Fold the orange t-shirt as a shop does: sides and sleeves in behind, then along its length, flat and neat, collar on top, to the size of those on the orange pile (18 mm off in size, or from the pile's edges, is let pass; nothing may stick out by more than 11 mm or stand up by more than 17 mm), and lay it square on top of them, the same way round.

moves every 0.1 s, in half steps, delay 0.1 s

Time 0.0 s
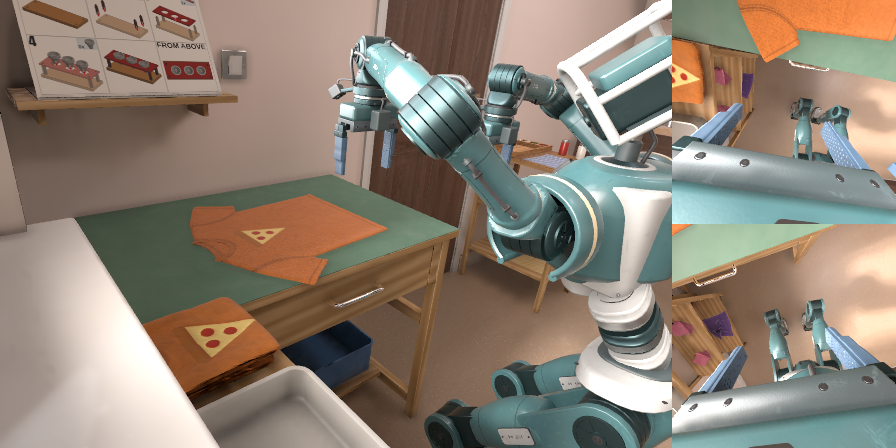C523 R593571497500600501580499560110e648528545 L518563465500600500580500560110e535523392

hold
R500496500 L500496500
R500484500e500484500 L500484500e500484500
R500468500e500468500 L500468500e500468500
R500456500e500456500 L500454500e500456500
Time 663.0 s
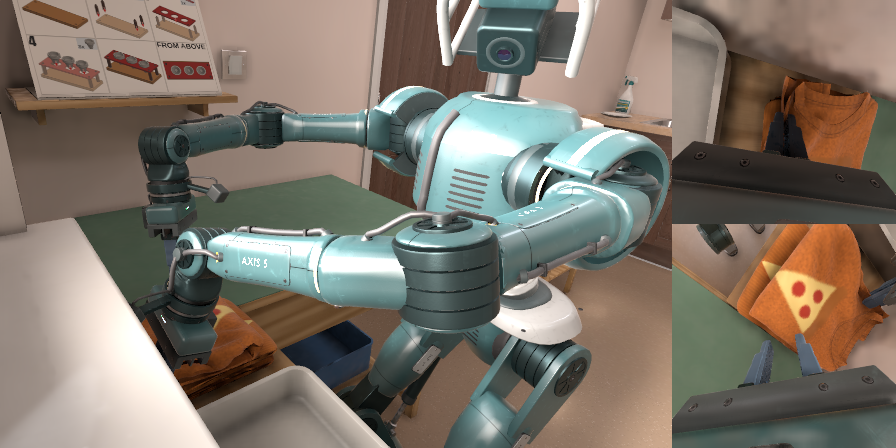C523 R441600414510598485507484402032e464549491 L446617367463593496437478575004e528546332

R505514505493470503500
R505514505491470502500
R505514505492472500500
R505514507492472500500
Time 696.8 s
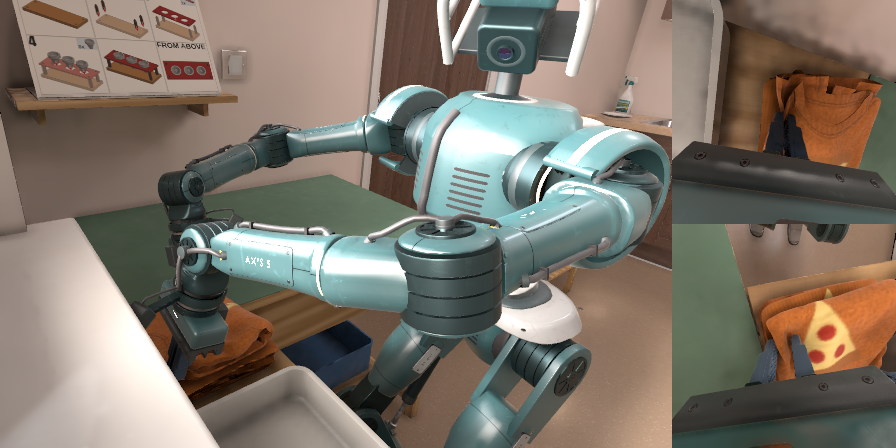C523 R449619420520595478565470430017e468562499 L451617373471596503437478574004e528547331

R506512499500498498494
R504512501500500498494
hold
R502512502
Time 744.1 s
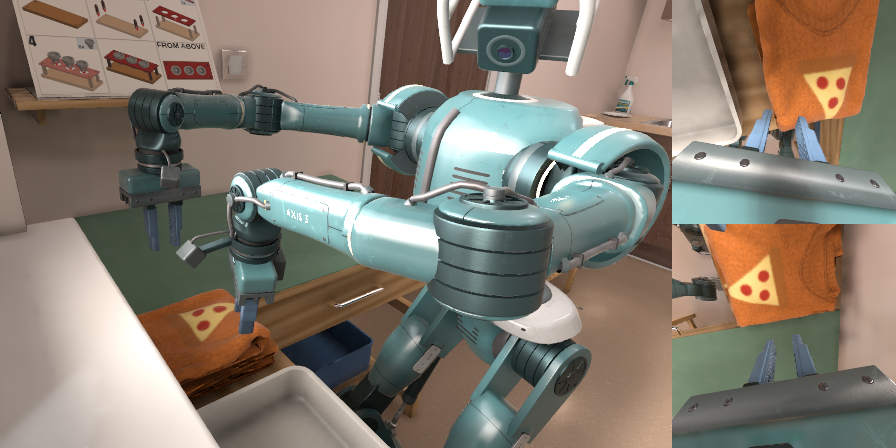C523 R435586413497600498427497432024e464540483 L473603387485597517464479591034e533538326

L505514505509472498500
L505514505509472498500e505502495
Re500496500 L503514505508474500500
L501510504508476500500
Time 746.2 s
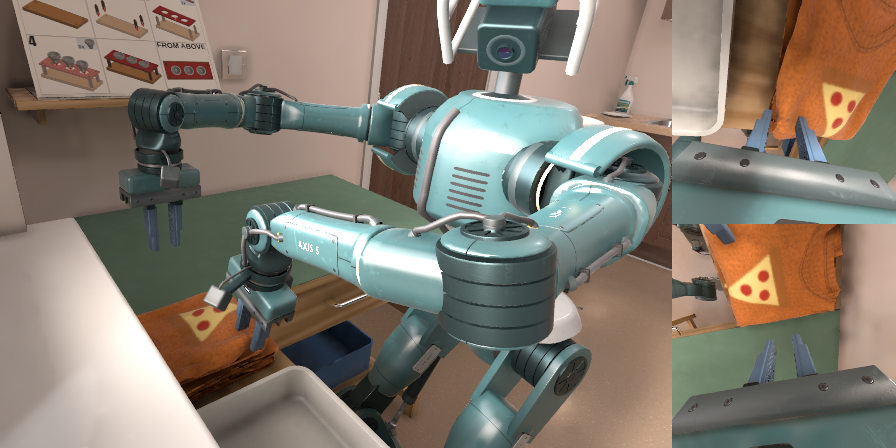C523 R435586413497600498427497432024e464540483 L475612389480596521434471570034e535543324

L500512500
L500512500
L500512500
L500512500
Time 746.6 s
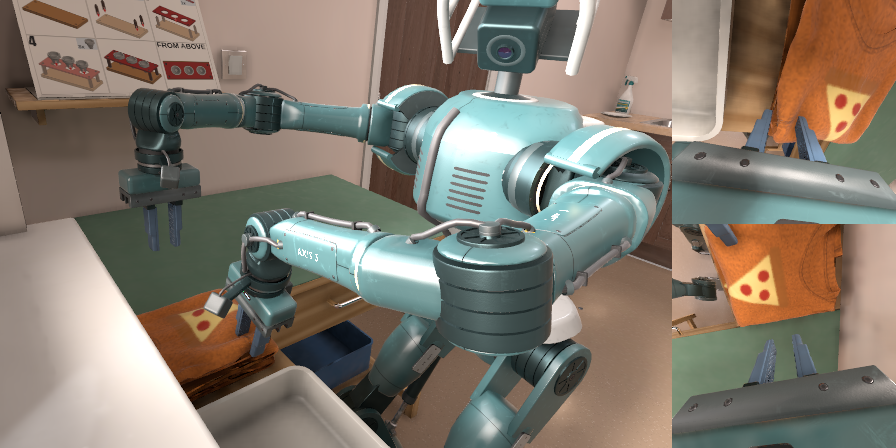C523 R435586413497600498427497432024e464540483 L475615389480596521434471570034e534544324

L500512500
L500510500
L500510500
L500512500
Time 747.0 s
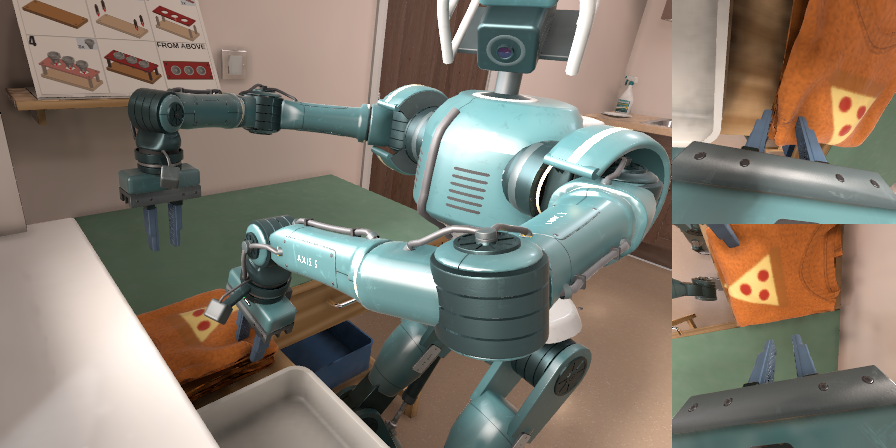C523 R435586413497600498427497432024e464540483 L474617389480596521434471570034e534546324

L500512500
L500512500
L498510500
L500510500
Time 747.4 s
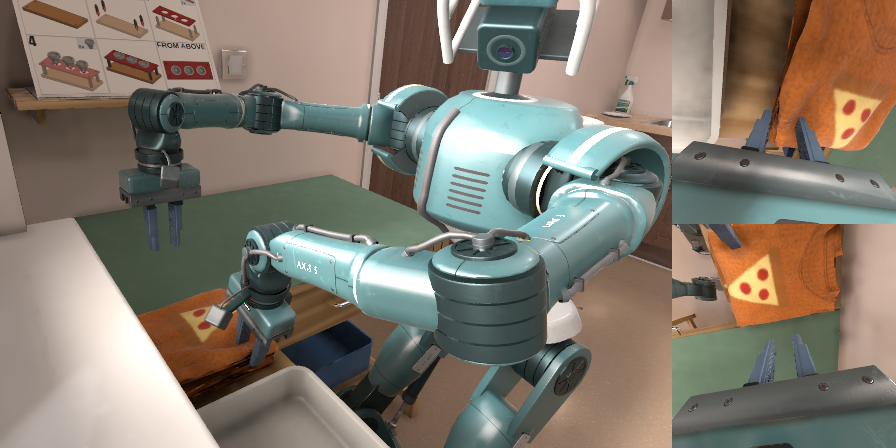C523 R435586413497600498427497432024e464540483 L474619389480596521435471570034e534547324

L500510500
L500500500500500500500
hold
hold
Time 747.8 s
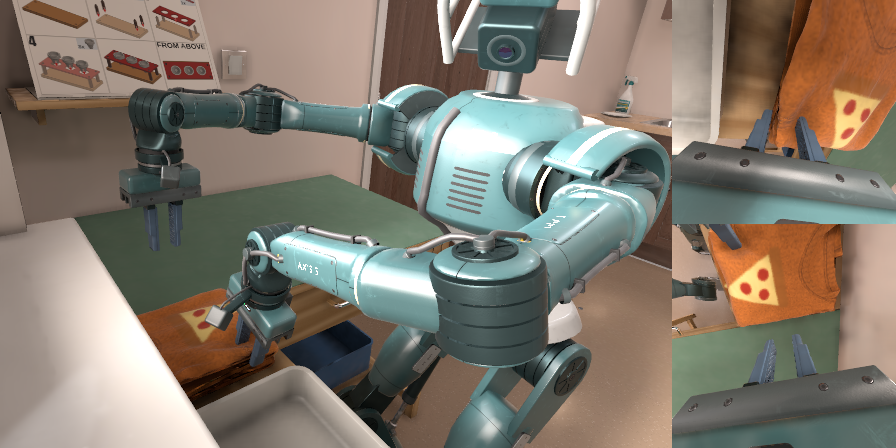C523 R435586413497600498427497432024e464540483 L474619389479595522435470570034e534547324

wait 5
L500504500500500500500
L500504500503500503500
L500506500505500505500
L500506500507500506500
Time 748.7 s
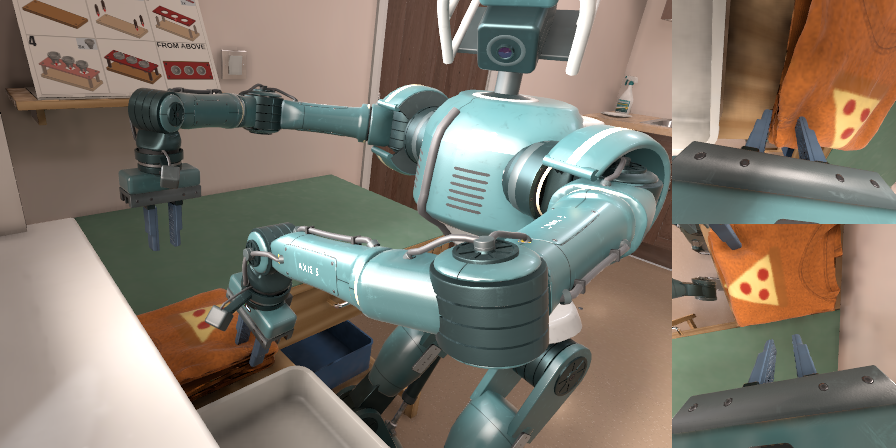C523 R435586413497600498427497432024e464540483 L474619389478595523435469569034e535548324

L500506500505500503500
L500506500503500503500
hold
L500506500502500500500
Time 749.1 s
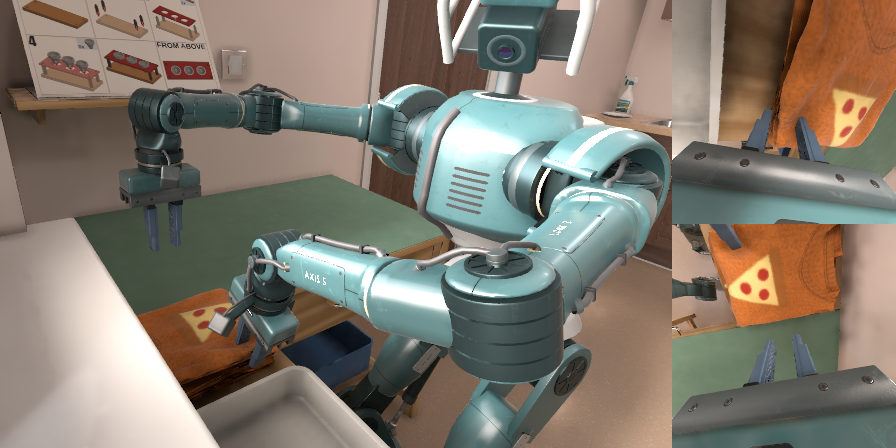C523 R435586413497600498427497432024e464540483 L474619390475593526436464568034e537549322

hold
hold
hold
L500506502500500498487
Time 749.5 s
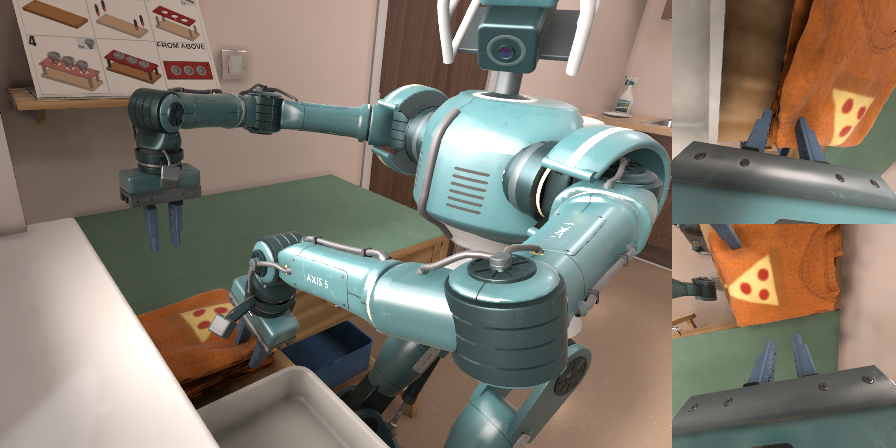C523 R435586413497600498427497432024e464540483 L474619390474593527437462568034e537549321

L497506503
L497506503500500500500
hold
L500508500500500500500
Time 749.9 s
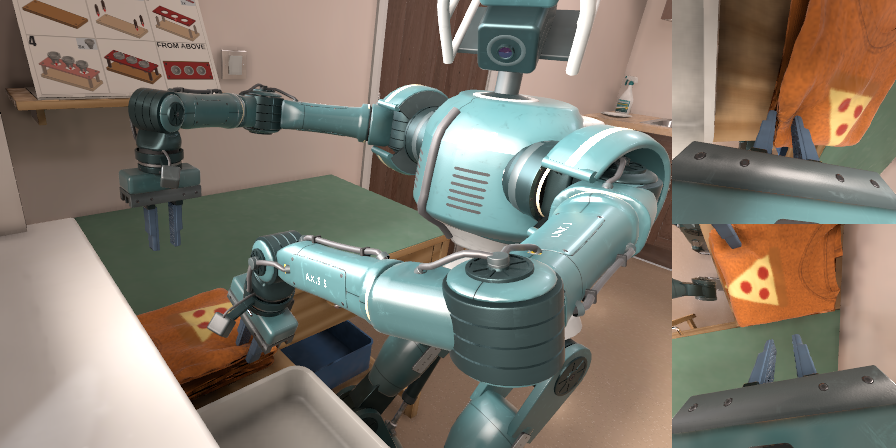C523 R435586413497600498427497432024e464540483 L474619390474592528437462567022e537549322

hold
hold
hold
L500506500500500498490
L500506502500500498490
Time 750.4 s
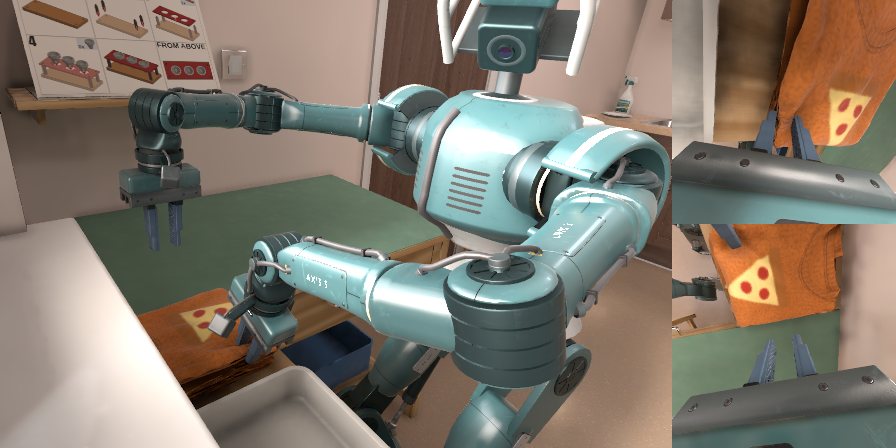C523 R435586413497600498427497432024e464540483 L473619390473592528437461567022e537550322

L500506502498500498491
L500508500498500498493
L500508498498500498494
L502510498498500498495
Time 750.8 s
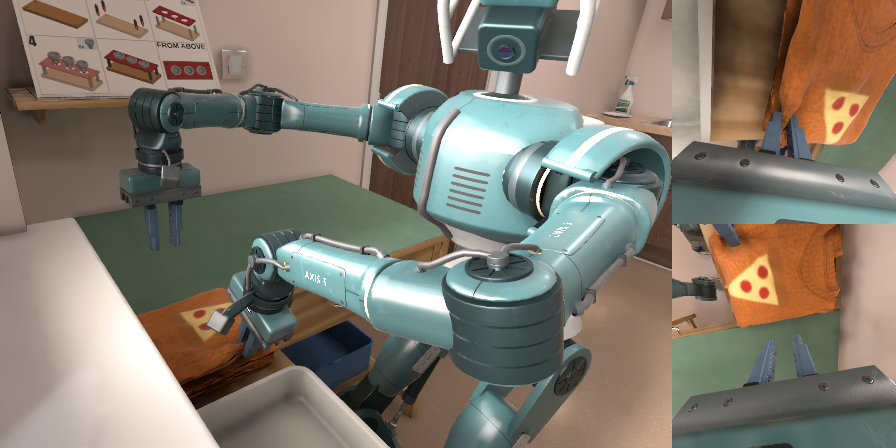C523 R435586413497600498427497432024e464540483 L473618391473592529437461567009e537549322

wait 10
L503510497
L503508497
L502504498
L502500498497500495500
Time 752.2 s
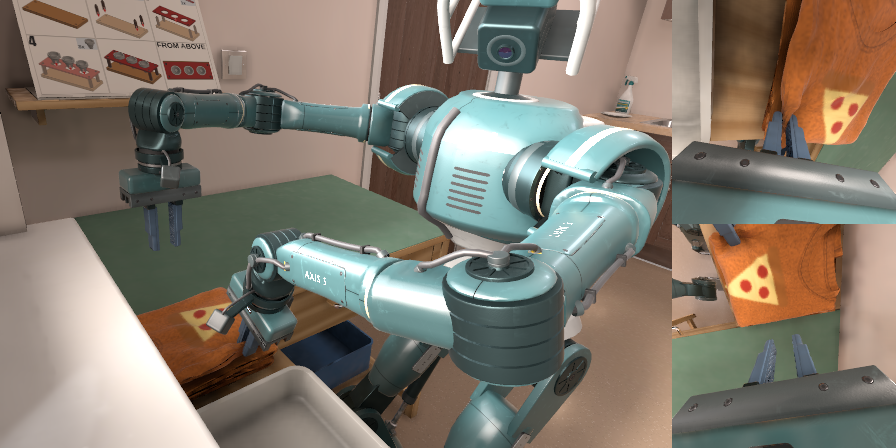C523 R435586413497600498427497432024e464540483 L473618391473592529437461567008e537549322

L504500499
L504500499497498495500
L504502501
L503502503
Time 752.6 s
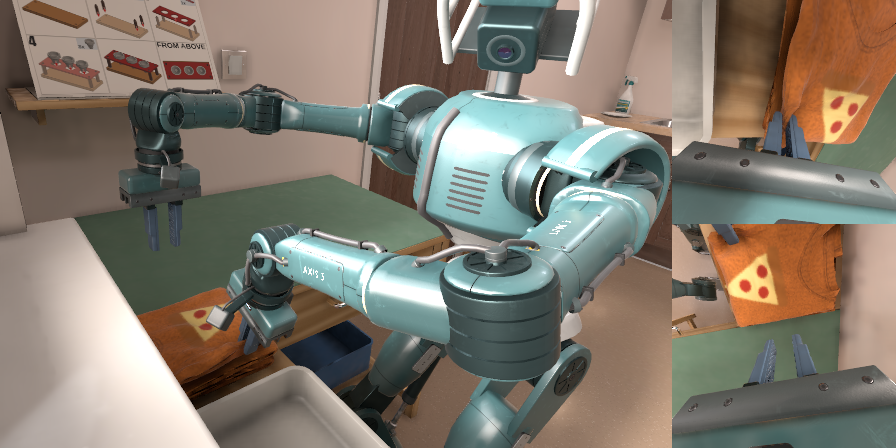C523 R435586413497600498427497432024e464540483 L473617391475593527436463567007e536549322

L505502503498500498500
L507502504
L509504506
L510504508498502498500
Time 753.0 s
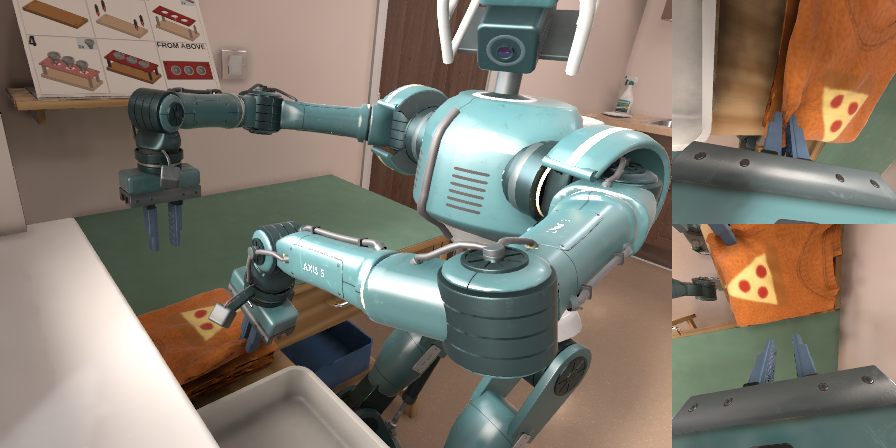C523 R435586413497600498427497432024e464540483 L474617392475593527436464567007e536548323

L510504508
L509504508498500498500
L509504508
hold
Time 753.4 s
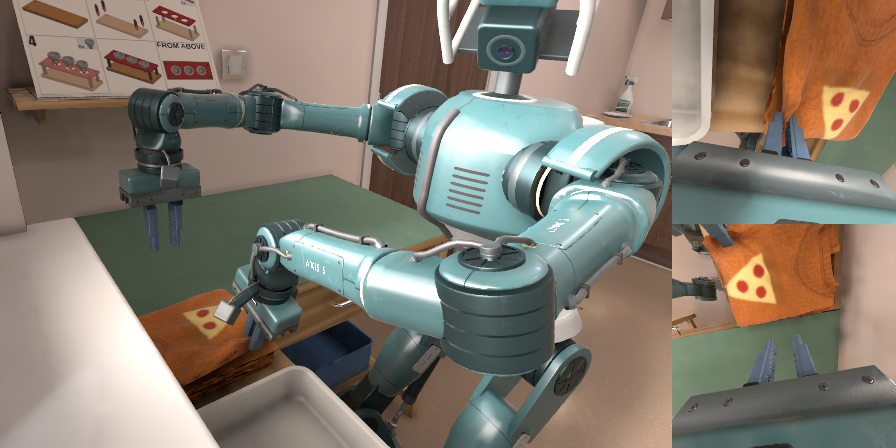C523 R435586413497600498427497432024e464540483 L475617393476593526436464568007e536548323

L505504503
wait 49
L504502501
L504500501498502498500
L502498502
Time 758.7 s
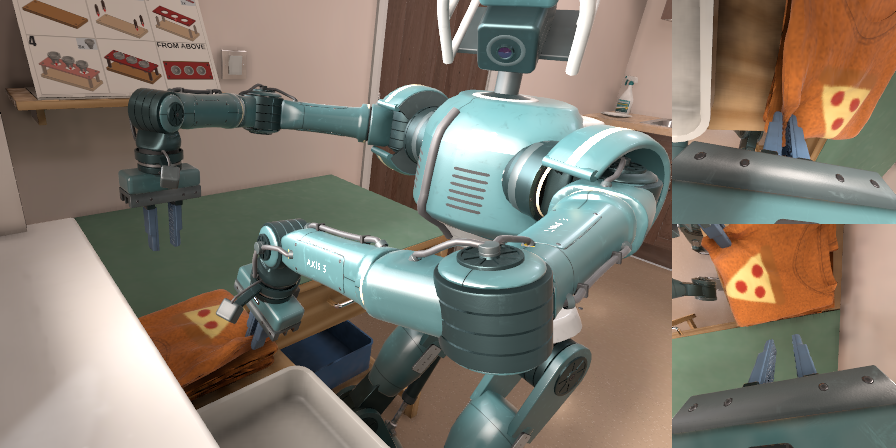C523 R435586413497600498427497432024e464540483 L476617394476594526436465568007e535548323

L502498502498502498500
L502498502
L501498504498500498500
L499498506498500498500
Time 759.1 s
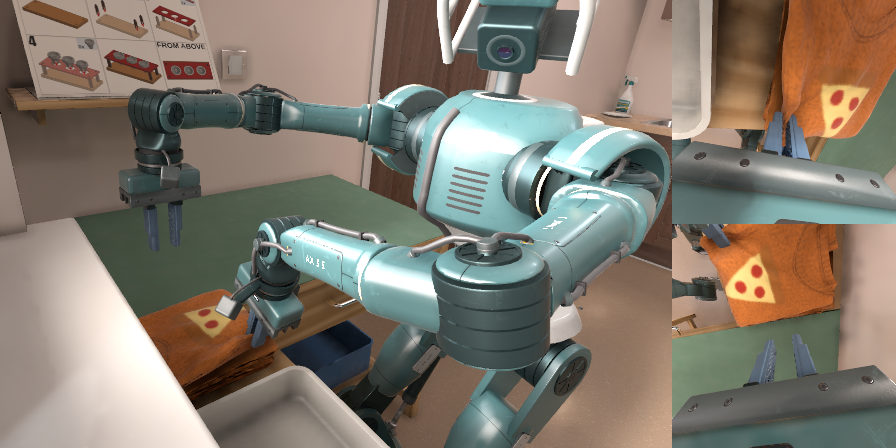C523 R435586413497600498427497432024e464540483 L476616394477594525436466569007e535547324

L497500505498500498500
L497500505
L497500505498500498500
hold
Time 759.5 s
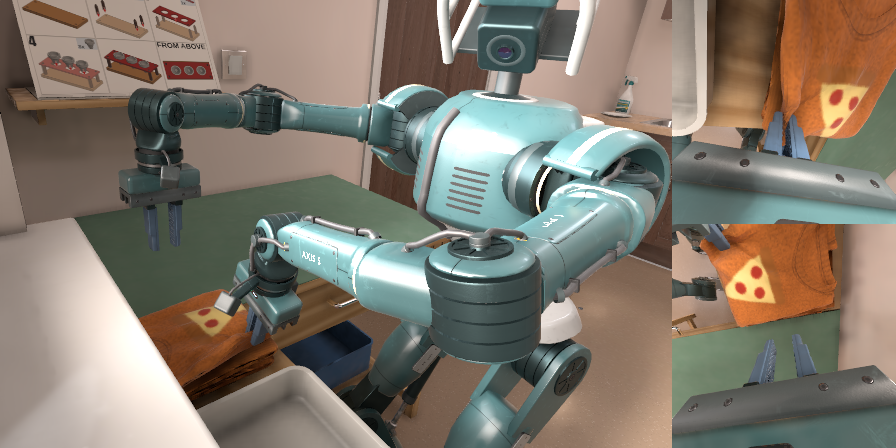C523 R435586413497600498427497432024e464540483 L476616395478595524435467569007e533547325

L499500504
hold
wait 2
L500502498
L503504497498502500500
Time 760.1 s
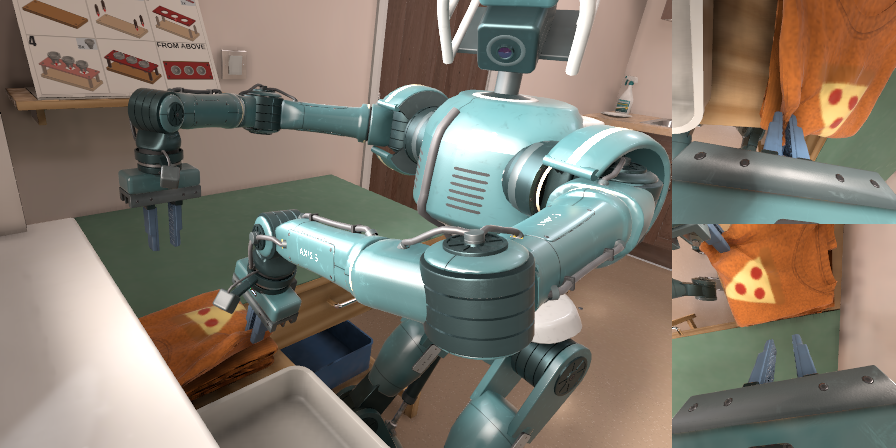C523 R435586413497600498427497432024e464540483 L475616396479595523435468569007e533547326

L505504495496502499500
L505504497497500497500
hold
L502502498
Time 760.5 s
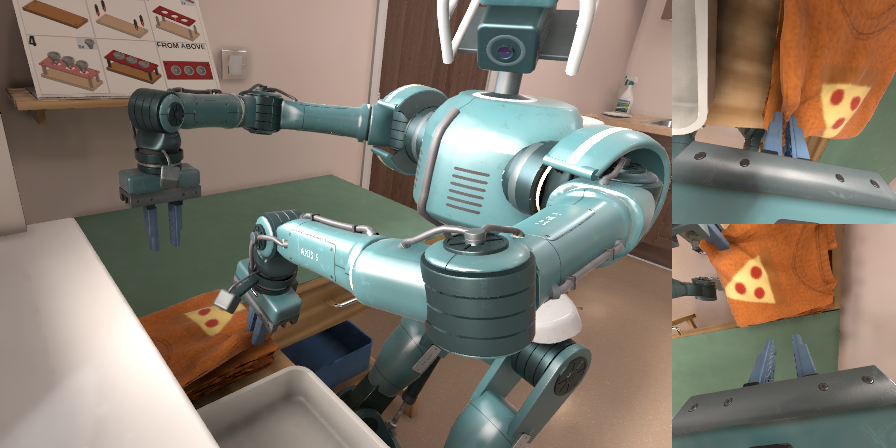C523 R435586413497600498427497432024e464540483 L476616395479595522435470570007e533547326

hold
hold
hold
L502502498497500497519
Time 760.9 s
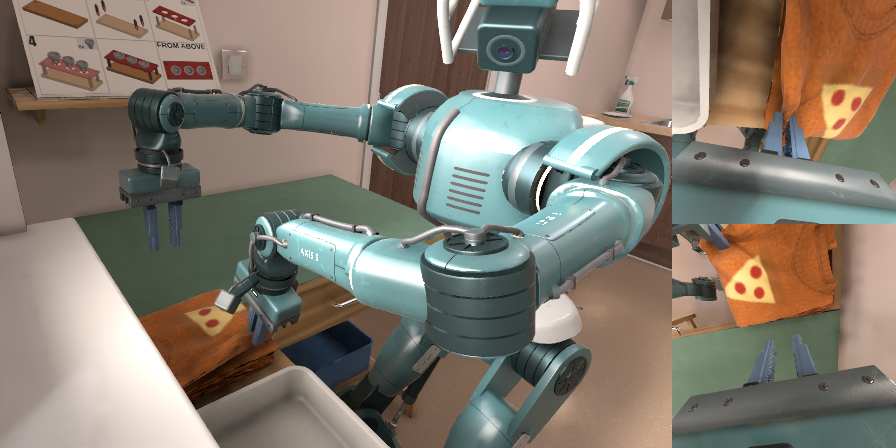C523 R435586413497600498427497432024e464540483 L476616395480595522435470570007e533547326

L505504495495500495500
L506502493495500495500
L506502491493500494500e495488505
L508500491493500494500
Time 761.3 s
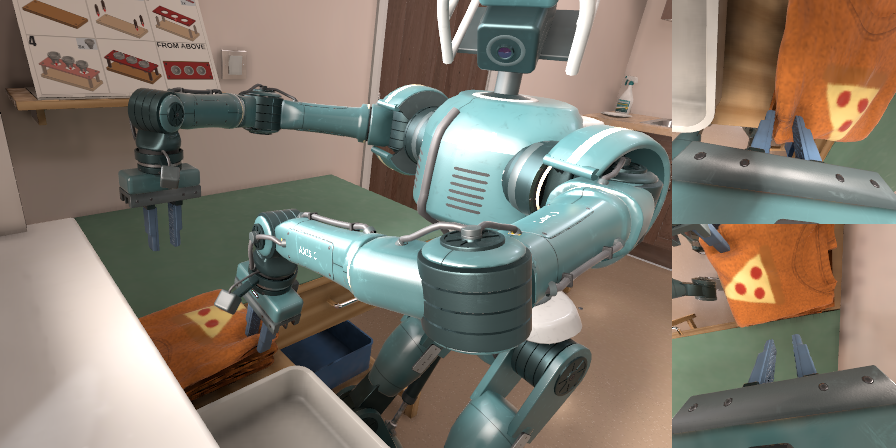C523 R435586413497600498427497432024e464540483 L477617394483597519434475571026e532546326

L508500491493500494500
L508500491493500492500
L508500490493500492500
L510498490493500494500
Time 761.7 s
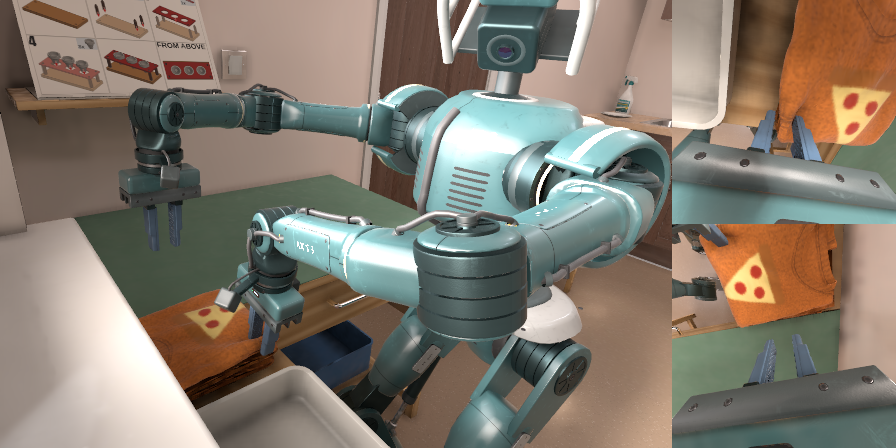C523 R435586413497600498427497432024e464540483 L479617392487598514433481572026e531544327

L510498490493500494500
L508494490493500494500
L507490487495500495500
L504482489497500497500
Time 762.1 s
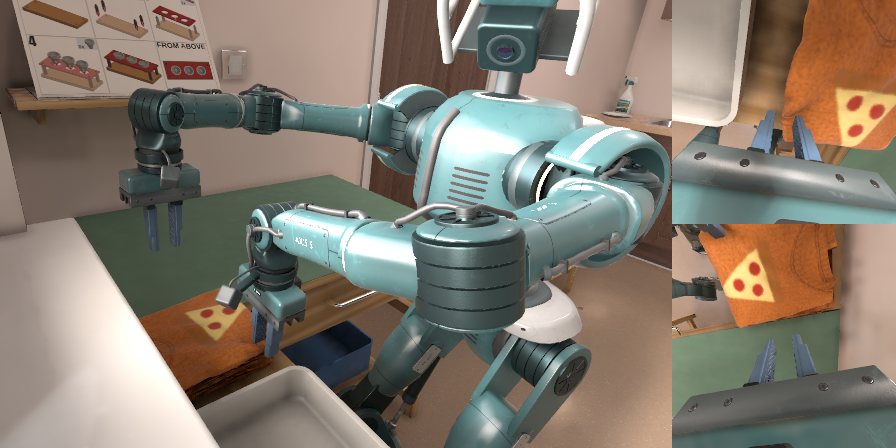C523 R435586413497600498427497432024e464540483 L481616390491599509432487573026e531543328

L501476488497500497500
L497482493
L498494498
hold
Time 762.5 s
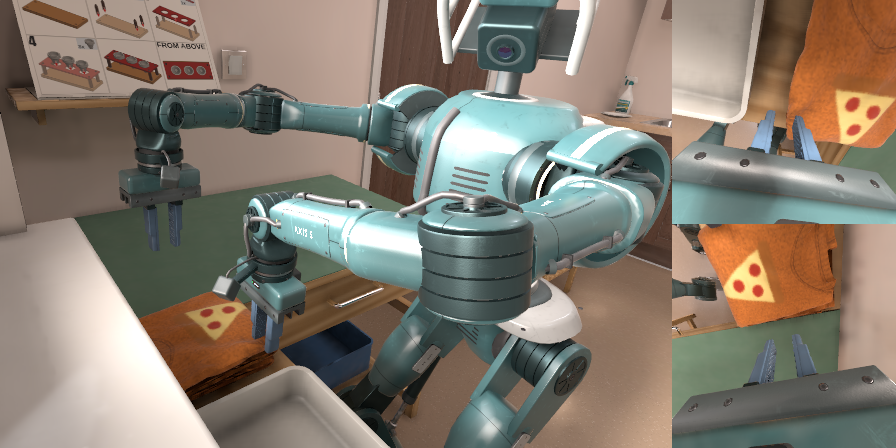C523 R435586413497600498427497432024e464540483 L481612388493600507432490573026e531540327

hold
R498502500500504500503 L498496500
R498504498498510500500 L497492497
R497508495498516500500 L493488494498500500500
R495510495498520500500 L491484492
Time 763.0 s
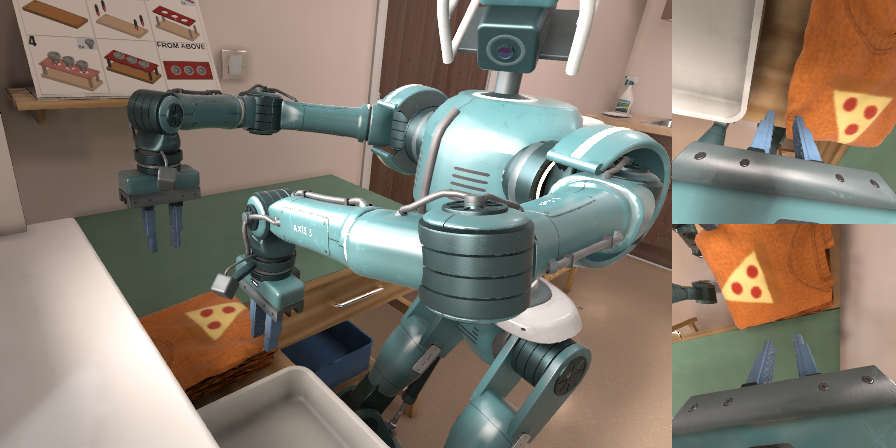C523 R435587412497600497424496435027e464540483 L480611387493600507432490573026e531540327

R493512494496524501500 L488480489498500502500
R491514492496528501500 L486478487
R491516492496532501500 L486478489498500502500
R492516490496532499500 L484480488496498499500
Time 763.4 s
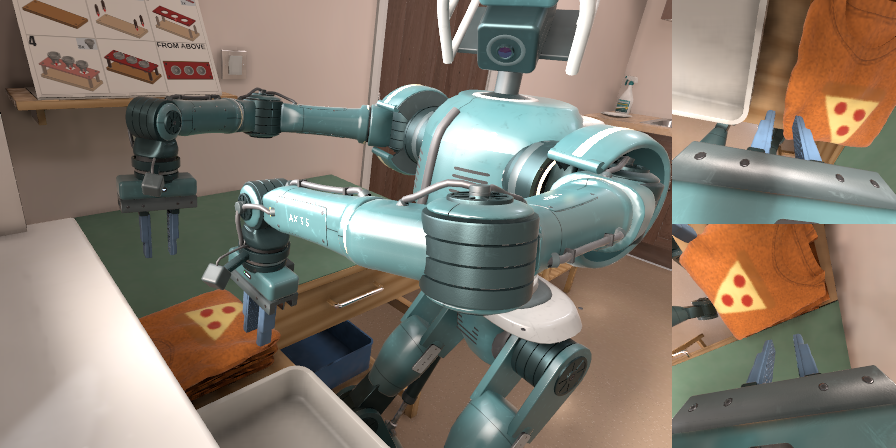C523 R433589411496600496413495451027e464542482 L478607385492600506432491573026e531538327

R490516490494532499500 L484484488496500499500
R490516490494532501500 L484486488498500502500e497486505
R490516490496530501500 L484490486498500502500
R490516488496530501500 L483492486498500502500
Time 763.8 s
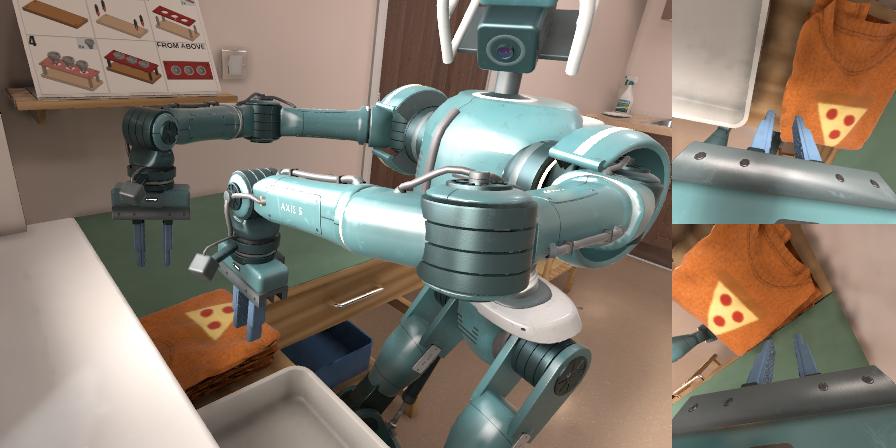C523 R431593409495600493404493473027e464544481 L474604382492600503432492573026e531536328

R490518488494532499500 L482496488496500501500
R490518488492532498500 L482498488
R488516487492532500500 L482500488496500501500
R488518487492532500500e500506498 L483502486
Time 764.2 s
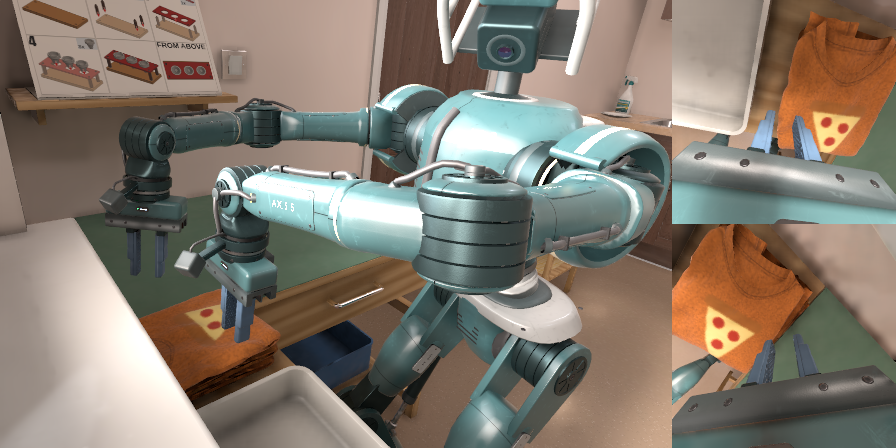C523 R429596406493599489400493496027e464546480 L471603380491600501432494573026e530535329

R489518485490532500500e499506496 L482504488497500503500
R488518487490532500500e500506500 L480504488497500503500
R489518485490532498500e501510496 L482504488496500501500
R487516485490532498500 L481504486496498501500
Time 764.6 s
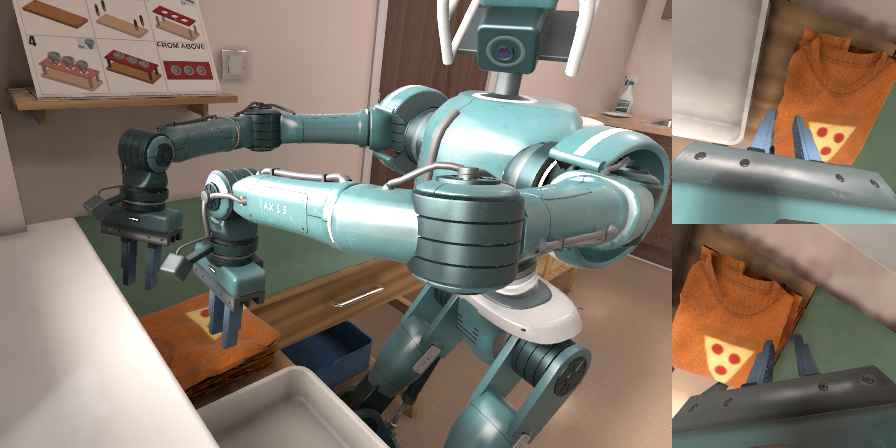C523 R427600403490598485402494520027e464548479 L467604377490599498432494573026e529536330

R487518483490532500500 L481508486496500501500
R487518483492532500500 L480508488497500503500
R487518483492532498500 L480510488497500503500
R485518483490534500500 L480512488498500502500
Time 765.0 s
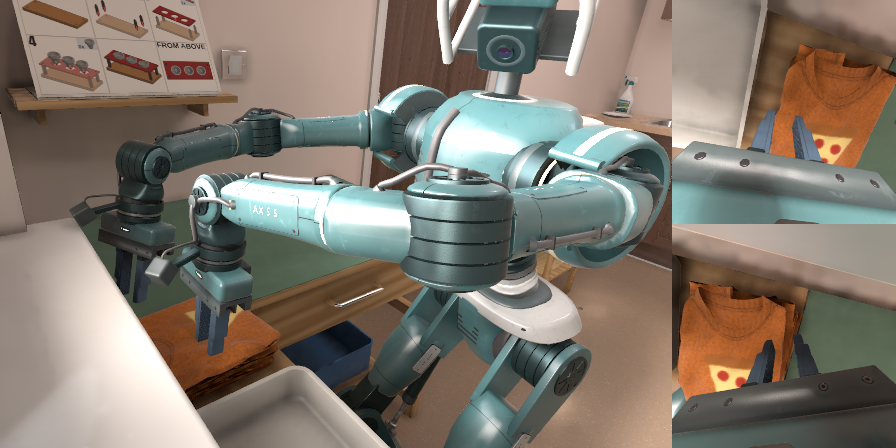C523 R424604400487597481410496543027e464550478 L463605374488599496432495573026e528536332

R485520483490534500500 L478516487496500501500
R487520483490532500500 L478516487
R489516483492526498500 L480514490497500503500
R489512485494522499500 L484514490
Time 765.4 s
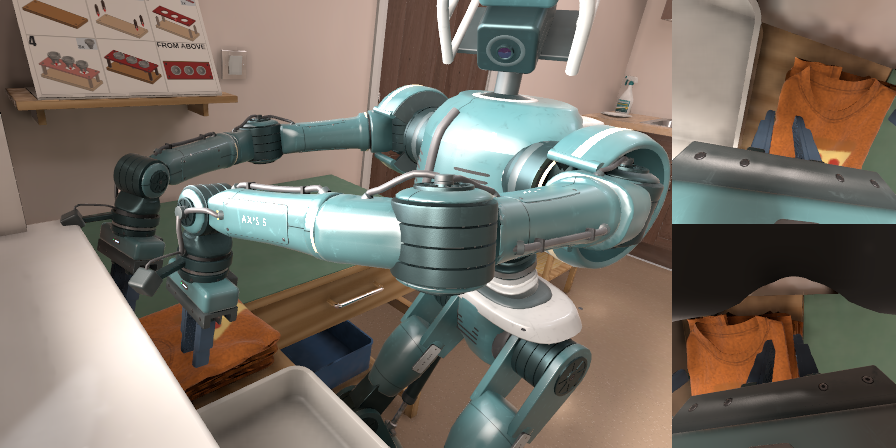C523 R421608396482596477423501564027e465553475 L458608371487599493432496573026e526538334

R492510488496518499500 L489512494498500502500
R495508493496512501500 L493508494
R497504497498506502500 L496504499
R498500500 L498502500
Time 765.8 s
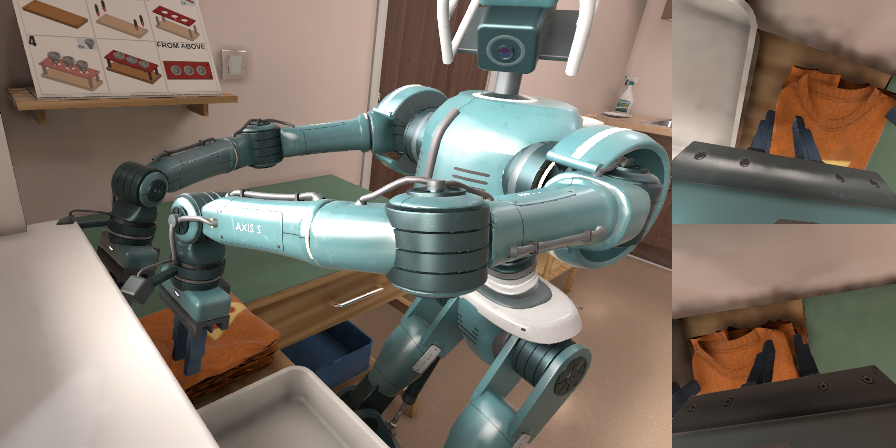C523 R420610394480595476431503572027e465555473 L456611370486599492432497573026e525540335

hold
hold
R500504500 L498502498
R500508500 L498506498
R502512498 L499510496498500500500
